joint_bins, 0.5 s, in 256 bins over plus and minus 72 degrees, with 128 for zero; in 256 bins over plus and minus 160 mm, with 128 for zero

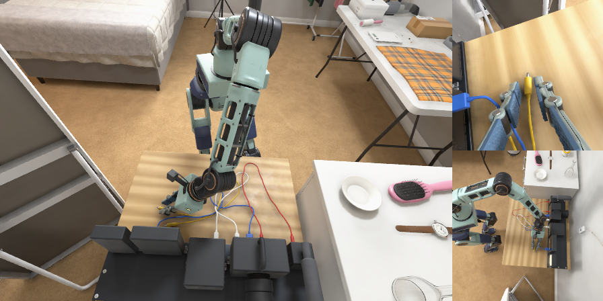R joints 10 61 -18 86 -34 43 121, 475 -364 32, -25 -56 -79, -92 40 1, 24. Torso joints 332. Camera 807 -303 735, -57 24 -79, 32 95 6

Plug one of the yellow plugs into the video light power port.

128 130 128 126 129 129 128 0 128
